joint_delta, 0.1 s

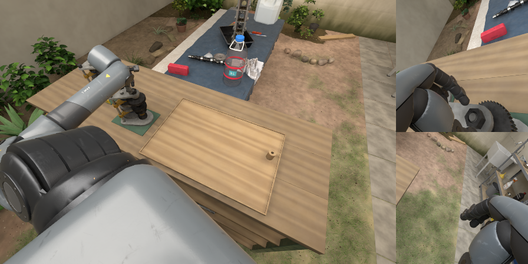R joints 4 136 -28 134 70 -17 63, 487 -381 331, 0 0 -100, 100 0 0, 96, tips 17 -13 122, 29 106 123, 6 107 125, -18 107 121. L joints -33 53 31 107 35 -66 46, 343 686 221, 0 1 -100, -59 -81 -1, 20, tips 17 -21 124, 26 -71 125, 6 -44 75, -13 -40 67. Torso joints 814. Base. Head 43 54. Camera 104 50 719, 43 40 -81, 68 -73 0

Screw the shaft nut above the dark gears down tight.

R501501498500499501500500t500500500 L485508516491566544406499t500499500i501500500m500500500r500500500 B500500500
